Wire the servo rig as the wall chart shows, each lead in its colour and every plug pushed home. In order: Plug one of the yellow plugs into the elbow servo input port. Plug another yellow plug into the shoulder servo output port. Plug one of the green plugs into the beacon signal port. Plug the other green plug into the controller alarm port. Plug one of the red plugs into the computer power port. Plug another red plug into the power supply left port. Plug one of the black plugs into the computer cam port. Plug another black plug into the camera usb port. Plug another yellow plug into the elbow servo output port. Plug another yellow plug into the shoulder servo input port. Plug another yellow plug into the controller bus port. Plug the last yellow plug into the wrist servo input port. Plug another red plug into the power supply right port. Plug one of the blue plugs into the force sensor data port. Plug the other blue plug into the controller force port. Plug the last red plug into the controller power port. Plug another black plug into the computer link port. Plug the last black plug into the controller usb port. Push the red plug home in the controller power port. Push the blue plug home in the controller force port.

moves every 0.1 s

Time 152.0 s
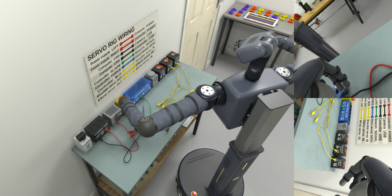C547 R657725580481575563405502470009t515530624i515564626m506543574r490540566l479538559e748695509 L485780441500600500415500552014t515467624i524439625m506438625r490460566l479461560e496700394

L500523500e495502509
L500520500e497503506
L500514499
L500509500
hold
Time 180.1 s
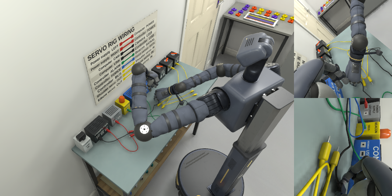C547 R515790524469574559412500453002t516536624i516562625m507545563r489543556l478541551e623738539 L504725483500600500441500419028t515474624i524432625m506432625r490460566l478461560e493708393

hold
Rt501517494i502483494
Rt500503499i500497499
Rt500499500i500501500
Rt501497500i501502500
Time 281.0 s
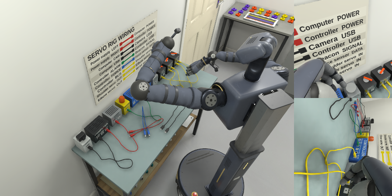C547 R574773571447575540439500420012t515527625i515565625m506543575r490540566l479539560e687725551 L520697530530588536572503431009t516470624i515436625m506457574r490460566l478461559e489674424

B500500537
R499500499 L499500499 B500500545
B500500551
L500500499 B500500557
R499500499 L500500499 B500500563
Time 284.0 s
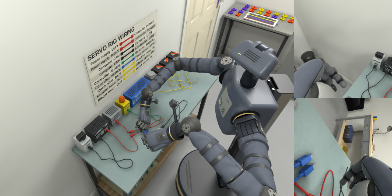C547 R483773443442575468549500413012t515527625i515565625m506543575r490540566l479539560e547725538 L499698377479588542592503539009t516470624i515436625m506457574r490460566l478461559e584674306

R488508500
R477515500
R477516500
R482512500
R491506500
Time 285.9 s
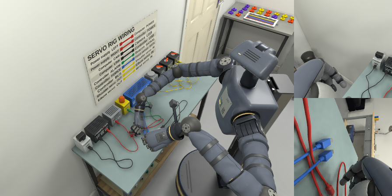C547 R475786443442574466550500414012t515527625i515565625m506543575r490540566l479539560e546734530 L499698377479588542592503539009t516470624i515436625m506457574r490460566l478461559e584674306

R501513500e501503498
R501508500
R500503500
hold
hold
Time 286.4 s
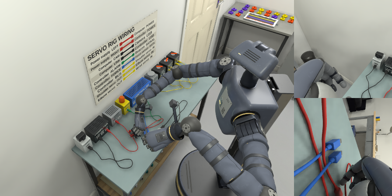C547 R475790443442574466551500414012t515527625i515565625m506543575r490540566l479539560e546735529 L499698377479588542592503539009t516470624i515436625m506457574r490460566l478461559e584674306

hold
Rt500507500i500497501
hold
Rt500507500i500495500
Rt501506500i501493500
Rt500506500i501493500
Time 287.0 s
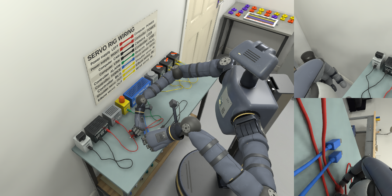C547 R475790443442574466551500414002t515535625i515560626m506543575r490540566l479539560e546735529 L499698377479588542592503539009t516470624i515436625m506457574r490460566l478461559e584674306

Rt500503499i500496499
Rt501514495i502487495m500500498r500500498l500500499
R500501500t503521491i504480491m500500497r500500497l500500497
Rt502515494i503486494l501500497
Ri502485495m500500497r500500497
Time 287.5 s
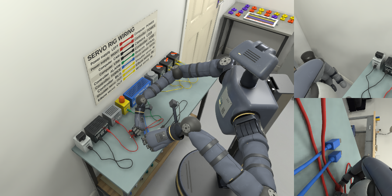C547 R475790443442574466551500414000t515537624i517559625m506544572r490540564l479539557e546735529 L499698377479588542592503539009t516470624i515436625m506457574r490460566l478461559e584674306

R501501501t502517494i502482493m500500497r500500497l501501497
R503500502t502513496i502486495m500500497
R505498503m500500497r500500497
R507498504i502486495m500500497r500500497l500500498
R508498504t502514495m500500497l500500498
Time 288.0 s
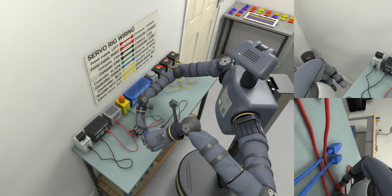C547 R478789444442574466551500414000t515536624i516559625m506544567r490540559l479540553e547735531 L499698377480588542592503539009t516470624i515436625m506457574r490460566l478461559e584674306

R507497504m500500497r500501497l500500498
R504493503
R503487502m500500497l500501499
R502484502
R501490501m500501498r499501499l500501499
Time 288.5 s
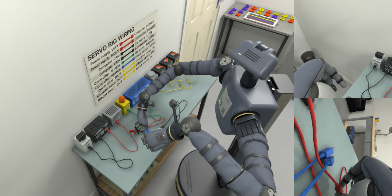C547 R480784446442574466551500414000t515536624i516559625m507544563r490541557l478541552e549732535 L499698377479588542592503539009t516470624i515436625m506457574r490460566l478461559e584674306

hold
hold
Rr500502499l500501500
hold
hold
hold
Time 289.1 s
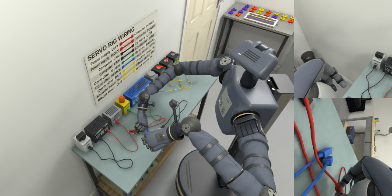C547 R480784446442574466551500414001t515536624i516559625m507545563r490543556l478542551e548732535 L499698377479588542592503539009t516470624i515436625m506457574r490460566l478461559e584674306

R501487500
R501472500
R503460503498502503500e501479516
R506453506496504507500
R508450508496506509500
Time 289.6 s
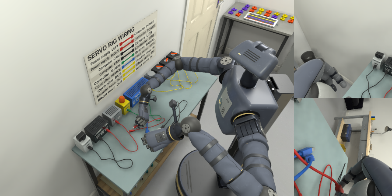C547 R481767447438570466548500412001t515536624i516559625m507545563r490543556l478542551e549724542 L499698377480588542592503539009t516470624i515436625m506457574r490460566l478461559e584674306

R509450508495508510500
R509450507495508511500e512476523
R509450507495508510500e511476520
R509450507496508510500e511479517
R508450508496507510500
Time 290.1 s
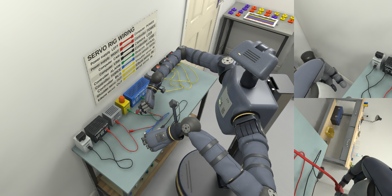C547 R485739452420553472534500406001t515536624i516559625m507545563r490543556l478542551e556712554 L499698377480588542592503539009t516470624i515436625m506457574r490460566l478461559e584674306

R508450508496507510500
R508451507497508509500
R507450506498508509500
R506449505498508509500
R506449505498508509500
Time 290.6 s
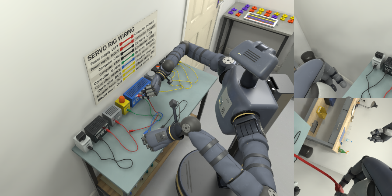C547 R489710456409537482520500402001t515536624i516559625m507545563r490543556l478542551e559706558 L499698377480588542592503539009t516470624i515436625m506457574r490460566l478461559e584674306

R506449505499508508500
R505450504499508508500
R504449503499508508500
R503449501500508507500
R502449500500508506500
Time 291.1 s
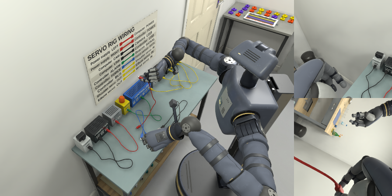C547 R491681458403522496505500400001t515536624i516559625m507545563r490543556l478542551e555697555 L499698377479588542592503539009t516470624i515436625m506457574r490460566l478461559e584674306

R502448500500508506500e489471488
R501448500500508506500e490468486
R501448499500509505500
R501448499500508505500
R500449498501508504500
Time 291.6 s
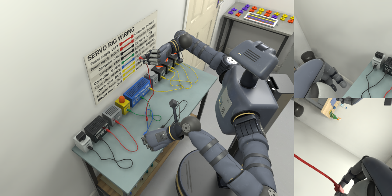C547 R491652459401512511489500401001t515536624i516559625m507545563r490543556l478542551e549680547 L499698377479588542592503539009t516470624i515436625m506457574r490460566l478461559e584674306

R500452499501508503500t501515495i503484494
R501460499500506502500t501513496i502486495
R501471500500504501500t501517494i503483493
R500484500t501514496i502486495
R500495500500501501500
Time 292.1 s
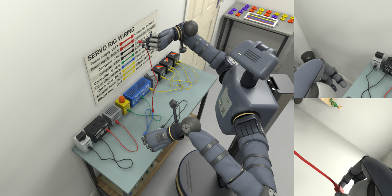C547 R492633458403509520480500402001t515536624i516558625m507545563r490543556l478542551e548668539 L499698377479588542592503539009t516470624i515436625m506457574r490460566l478461559e584674306

R499500501
hold
hold
hold
hold
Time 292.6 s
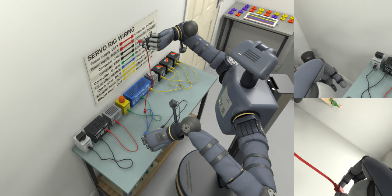C547 R491633458403509521479500402001t515536625i516559625m507545563r490543556l478542551e548668539 L499698377479588542592503539009t516470624i515436625m506457574r490460566l478461559e584674306

hold
hold
hold
hold
hold
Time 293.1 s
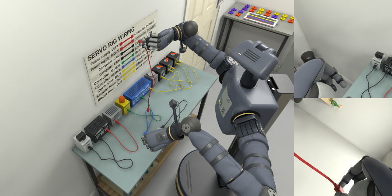C547 R491633458403509521479500402001t515536625i516559625m507545563r490543556l478542551e548668539 L499698377479588542592503539009t516470624i515436625m506457574r490460566l478461559e584674306

hold
hold
hold
hold
hold
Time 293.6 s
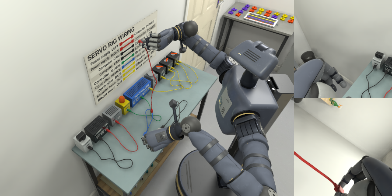C547 R491633458403509521479500402001t515536625i516559625m507545563r490543556l478542551e548668539 L499698377479588542592503539009t516470624i515436625m506457574r490460566l478461559e584674306

hold
hold
hold
hold
hold
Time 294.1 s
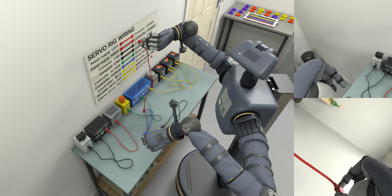C547 R491633458403509521479500402001t515536625i516559625m507545563r490543556l478542551e548668539 L499698377479588542592503539009t516470624i515436625m506457574r490460566l478461559e584674306

hold
hold
hold
hold
hold
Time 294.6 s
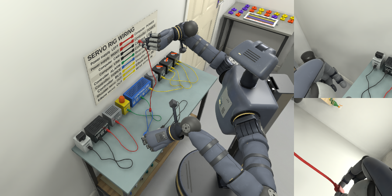C547 R491633458403509521479500402001t515536625i516559625m507545563r490543556l478542551e548668539 L499698377479588542592503539009t516470624i515436625m506457574r490460566l478461559e584674306

hold
hold
hold
hold
hold
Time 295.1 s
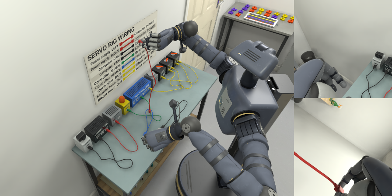C547 R491633458403509521479500402001t515536625i516559625m507545563r490543556l478542551e548668539 L499698377479588542592503539009t516470624i515436625m506457574r490460566l478461559e584674306

hold
hold
hold
hold
hold
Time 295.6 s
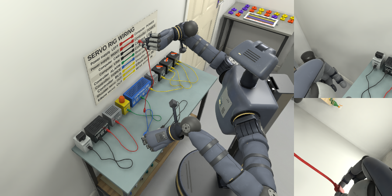C547 R491633458403509521479500402001t515536625i516559625m507545563r490543556l478542551e548668539 L499698377479588542592503539009t516470624i515436625m506457574r490460566l478461559e584674306

hold
hold
hold
hold
hold
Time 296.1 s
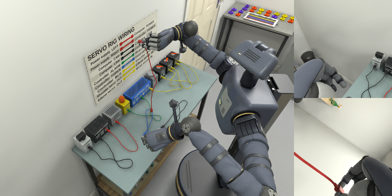C547 R491633458403509521479500402001t515536625i516559625m507545563r490543556l478542551e548668539 L499698377479588542592503539009t516470624i515436625m506457574r490460566l478461559e584674306

hold
hold
hold
hold
hold
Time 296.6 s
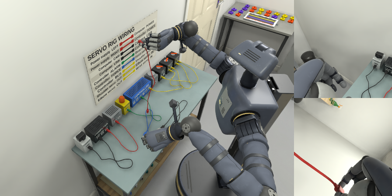C547 R491633458403509521479500402001t515536625i516559625m507545563r490543556l478542551e548668539 L499698377479588542592503539009t516470624i515436625m506457574r490460566l478461559e584674306

hold
hold
hold
hold
hold
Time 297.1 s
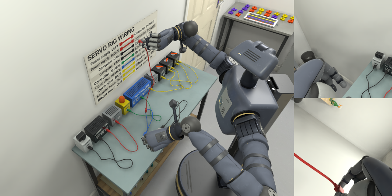C547 R491633458403509521479500402001t515536625i516559625m507545563r490543556l478542551e548668539 L499698377479588542592503539009t516470624i515436625m506457574r490460566l478461559e584674306

Rt502514495i502487495
hold
hold
hold
hold
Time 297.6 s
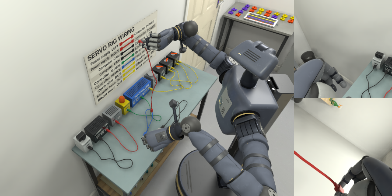C547 R491633458403509521479500402001t515536624i516559625m507545563r490543556l478542551e548668539 L499698377479588542592503539009t516470624i515436625m506457574r490460566l478461559e584674306

hold
hold
hold
hold
hold
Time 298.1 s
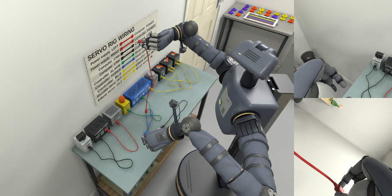C547 R491633458403509521479500402001t515536624i516559625m507545563r490543556l478542551e548668539 L499698377479588542592503539009t516470624i515436625m506457574r490460566l478461559e584674306

hold
hold
hold
hold
hold
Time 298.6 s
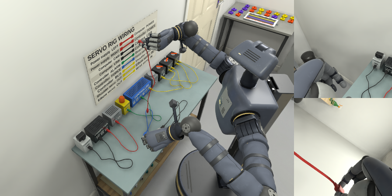C547 R491633458403509521479500402001t515536624i516559625m507545563r490543556l478542551e548668539 L499698377479588542592503539009t516470624i515436625m506457574r490460566l478461559e584674306

hold
hold
hold
hold
hold
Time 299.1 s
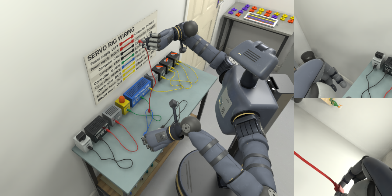C547 R491633458403509521479500402001t515536624i516559625m507545563r490543556l478542551e548668539 L499698377479588542592503539009t516470624i515436625m506457574r490460566l478461559e584674306

hold
hold
hold
hold
hold
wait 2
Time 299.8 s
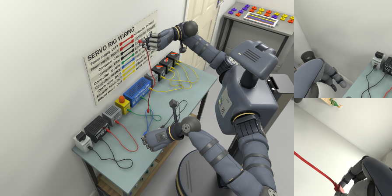C547 R491633458403509521479500402001t515536624i516559625m507545563r490543556l478542551e548668539 L499698377479588542592503539009t516470624i515436625m506457574r490460566l478461559e584674306

R497510489500501500500
R494520477500502499500
R491528466500503498500
R490532461499504498500
R489534460499504498500e483503467
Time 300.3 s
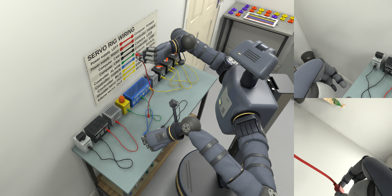C547 R488645445404511525474500403001t515536624i516559625m507545563r490543556l478542551e541669528 L499698377479588542592503539009t516470624i515436625m506457574r490460566l478461559e584674306

R489534461499504497500
R489535463499504496500
R487538466499504496500
R484541471499504496500
R482543477498504496500
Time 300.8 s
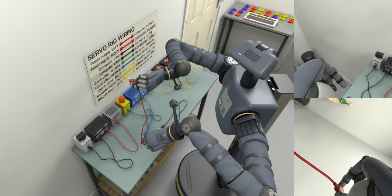C547 R481666426407518533467500406001t515536624i516559625m507545563r490543556l478542551e533675510 L499698377479588542592503539009t516470624i515436625m506457574r490460566l478461559e584674306

R480545484498503495500
R478546490498503495500e494521487
R477546495498504495500
R477546499497504494500t502515494i503485494
R477547501497503494500t501514495i502486495
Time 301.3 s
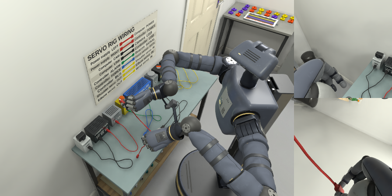C547 R469692421413529539459500409001t515536624i516559625m507545563r490543556l478542551e529688502 L499698377479588542592503539009t516470624i515436625m506457574r490460566l478461559e584674306

R477547503497503494500
R479547506497504494500
R483548508497504493500e500523500
R489548512496503493500e501523505
R494548517496504493500e503524512
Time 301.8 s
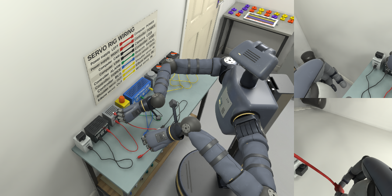C547 R459719425420542543453500412001t515536624i516559625m507545563r490543556l478542551e529702502 L499698377479588542592503539009t516470624i515436625m506457574r490460566l478461559e584674306

R500547521496504493500e504524515
R506545523496504493500e506523520
R510543526496504492500
R513542527495504492500
R514542528495504492500
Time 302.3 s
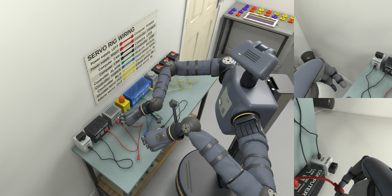C547 R462744438431557544446500416001t515536624i516559625m507545563r490543556l478542551e533715513 L499698377479588542592503539009t516470624i515436625m506457574r490460566l478461559e584674306

R513542528495504492500
R511541529495504492500e513517524
R508541530494504491500e514515524
R501541531494504491500e514513522
R493540531495504492500
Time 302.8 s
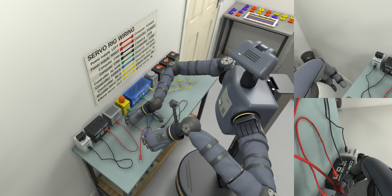C547 R467768454444571542440501420001t515536624i516559625m507545563r490543556l478542551e540725526 L499698377479588542592503539009t516470624i515436625m506457574r490460566l478461559e584674306

R486535529496502495500
R481529526
R482520520t502515495i503485495
R487510514500500500500
R494504507t502514495i502486495
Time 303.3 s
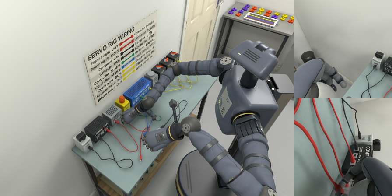C547 R459782467449575541439501421000t515536624i517559625m507545563r490543556l478542551e544729530 L499698377480588542592503539009t516470624i515436625m506457574r490460566l478461559e584674306

hold
hold
hold
R498499501498499497500
R497498502495499494500
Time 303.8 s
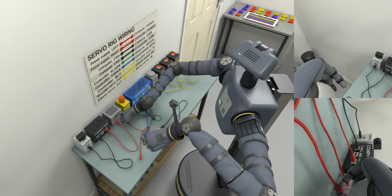C547 R458783467450577540439501421001t515536624i516559625m507545563r490543556l478542551e544728530 L499698377479588542592503539009t516470624i515436625m506457574r490460566l478461559e584674306

R497497503494499493500
R497498503495499493500
R496499503497499496500
R497500502
R497499503
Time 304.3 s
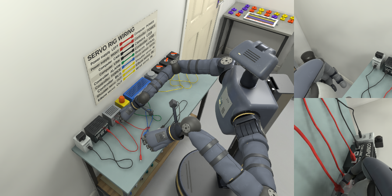C547 R457782468456584533441501420001t515536624i516559625m507545563r490543556l478542551e543725531 L499698377479588542592503539009t516470624i515436625m506457574r490460566l478461559e584674306

R497499503
R497500503
R498500502
hold
R499500501
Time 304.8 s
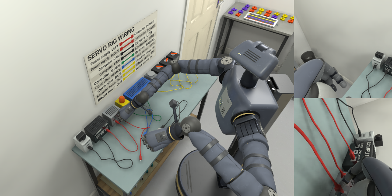C547 R456782469456584533441501420001t516536624i516559625m507545563r490543556l478542551e543725531 L499698377479588542592503539009t516470624i515436625m506457574r490460566l478461559e584674306

hold
Rt501515495i503485494
Rt501518494i503482493
Rt502521492i504479491
R499500501500498500500t501515494i503485494m500500499l500500499
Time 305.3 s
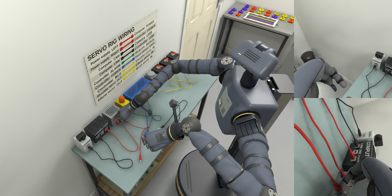C547 R456782469456584533440501420000t516536624i516559625m507545563r490543556l478542551e543725531 L499698377479588542592503539009t516470624i515436625m506457574r490460566l478461559e584674306

R499500503501493500500t501516494i503484494
R498500505501490501500t500514495i500486494
R496500505500492501500t500517494i501483493l501500500
R495501505500496500500t500520492i502480491m500500501
R494501506t500523490i504477490
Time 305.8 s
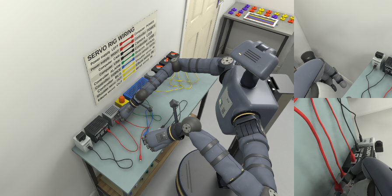C547 R455782470452583528451501413000t517536624i516558625m507545562r490543556l478542550e543723533 L499698377479588542592503539009t516470624i515436625m506457574r490460566l478461559e584674306

R493501506t500526489i505474488
R493501506t500529487i506472486
R494501506i504471485
R493502507
R493501507t498528487
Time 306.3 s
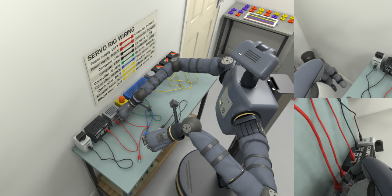C547 R454782471452583528451501413000t519537624i516558625m507545563r490543556l478542550e543722533 L499698377479588542592503539009t516470624i515436625m506457574r490460566l478461559e584674306

hold
R495501505
R497501503501503501500
R499501501500506501500e499501498
R501501499500506500500
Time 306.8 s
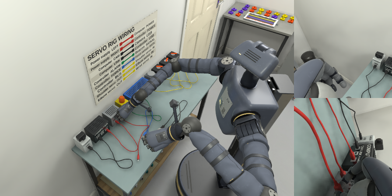C547 R454782471453583530448501415000t518537624i516558625m507545563r490543556l478542550e543723533 L499698377479588542592503539009t516470624i515436625m506457574r490460566l478461559e584674306

R502500498500505500500
hold
R501500498t499524490i504475489
Rt498516494i503483493m500500499
Rt498512496i502486495
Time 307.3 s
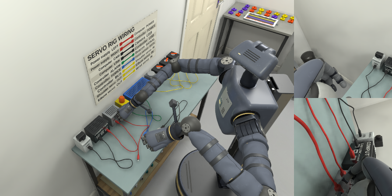C547 R454782471454583532444501417000t515537624i517559625m507545563r490543556l478542550e543723532 L499698377480588542592503538009t516470624i515436625m506457574r490460566l478461559e584674306

Rt499516494i502483493 L500500499
Rt500509497i501490497
R500499500t501501500i501499500m500500501
R499499500t501499500i501502500
Rt500498500i500503500
